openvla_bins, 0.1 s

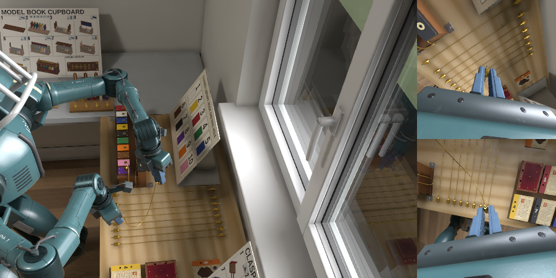R -275 240 1440, 22 55 80, 52 63 -58, 10. L -160 131 1561, 15 76 64, 82 27 -51, 10. Base. Camera 1349, 8 -72 -69

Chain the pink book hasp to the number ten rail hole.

135 123 126 131 129 123 0 115 113 134 114 105 126 0 128 128 128
